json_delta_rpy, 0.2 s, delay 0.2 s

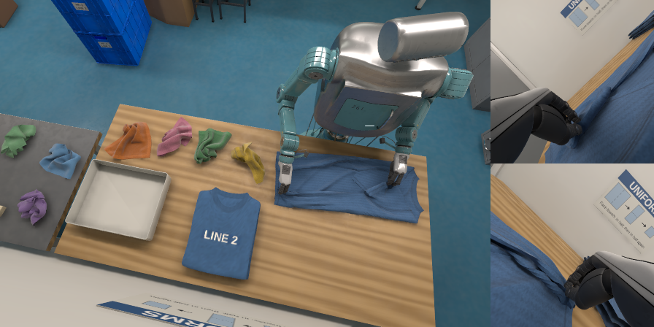R 458 -266 815, 38 0 -93, 93 0 38, 0, tips 14 47 121, 20 54 124, 4 56 125. L 327 208 822, 51 0 -86, -86 0 -51, 0, tips 16 -43 123, 22 -56 125, 4 -52 124. Base. Camera 816 -358 1982, -36 -8 -93, -20 98 -1

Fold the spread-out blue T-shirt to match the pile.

{"right": {"grip": 0.19, "thumb": {"thumb_x": -0.3, "thumb_y": -2.2, "thumb_z": 0.2}, "middle": {"middle_x": 0.2, "middle_y": 1.3, "middle_z": 0.2}}, "left": {"grip": 0.19, "thumb": {"thumb_x": -0.8, "thumb_y": 0.7, "thumb_z": 0.5}, "index": {"index_x": 0.6, "index_y": -1.2, "index_z": 0.0}, "middle": {"middle_x": -0.2, "middle_y": -1.0, "middle_z": 0.9}}}
